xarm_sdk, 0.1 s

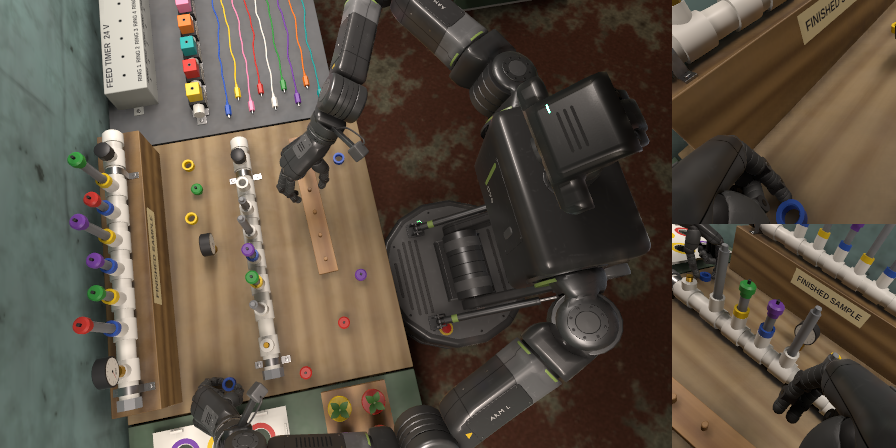R 455 -139 111, -6 24 -97, 97 25 0, 42, tips 15 18 124, 24 75 125, 6 75 125, -10 40 66, -21 39 59. L 691 216 16, -15 -26 -96, -87 50 0, 12, tips 15 -27 125, 15 -65 126, 6 -44 74, -10 -40 66, -21 -39 59. Base. Camera 464 193 991, -6 -27 -96, -98 19 0
right.set_servo_cartesian([455.0, -138.9, 110.9, 180.0, -14.4, 104.6])
right.set_gripper_position(374)
right.move_thumb(15.4, 18.0, 124.1)
right.move_index(23.8, 75.3, 125.5)
right.move_middle(6.3, 75.1, 124.9)
right.move_ring(-9.8, 39.9, 65.9)
right.move_little(-21.0, 39.4, 59.5)
left.set_servo_cartesian([690.9, 215.7, 15.6, -179.8, -17.1, -120.1])
left.set_gripper_position(110)
left.move_thumb(14.9, -26.9, 124.5)
left.move_index(15.0, -65.1, 125.8)
left.move_middle(6.4, -43.6, 73.9)
left.move_ring(-9.7, -40.5, 65.9)
left.move_little(-21.4, -38.7, 59.2)
base.move(0.0, 0.0, 0.0)

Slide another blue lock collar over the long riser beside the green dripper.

right.set_servo_cartesian([455.0, -138.9, 110.8, 180.0, -14.4, 104.6])
right.move_thumb(15.5, 17.9, 124.1)
right.move_index(23.8, 74.7, 125.4)
right.move_middle(6.1, 74.6, 124.9)
right.move_ring(-9.8, 39.9, 65.3)
right.move_little(-20.7, 39.4, 59.6)
left.set_servo_cartesian([690.1, 215.0, 32.2, -179.9, -17.2, -118.6])
left.set_gripper_position(0)
left.move_thumb(15.9, -38.9, 121.5)
left.move_index(17.0, -54.1, 122.7)
left.move_middle(6.4, -43.5, 71.1)
left.move_ring(-9.7, -40.5, 63.1)
left.move_little(-20.6, -39.5, 57.2)
base.move(0.1, 0.0, 0.0)
